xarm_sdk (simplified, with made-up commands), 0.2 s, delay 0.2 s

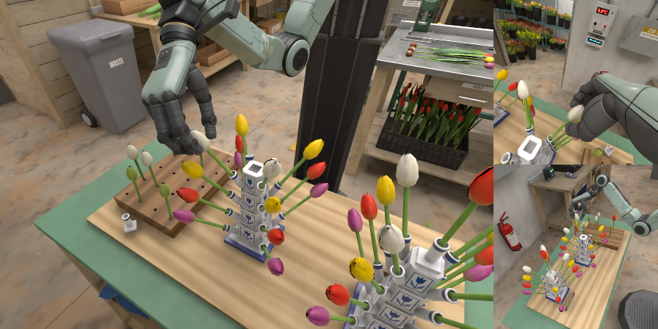R 703 -131 1150, 6 37 -93, 100 -8 3, 35, tips 19 29 148, 31 83 150, 8 83 150, -13 48 79. Camera 1029 113 1431, -68 -32 -66, -41 91 -2
arm.set_servo_cartesian([702.9, -131.2, 1149.7, 178.2, -21.8, 86.3])
arm.set_gripper_position(257)
arm.move_thumb(19.4, 29.0, 148.5)
arm.move_index(30.7, 82.9, 149.9)
arm.move_middle(8.3, 82.8, 150.1)
arm.move_ring(-13.2, 48.0, 79.4)

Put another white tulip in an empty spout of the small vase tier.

arm.set_servo_cartesian([705.5, -139.8, 1170.0, 178.2, -21.8, 86.3])
arm.set_gripper_position(309)
arm.move_thumb(19.3, 25.9, 148.5)
arm.move_index(30.7, 86.9, 149.9)
arm.move_middle(8.3, 86.8, 150.1)
arm.move_ring(-13.3, 47.9, 79.6)
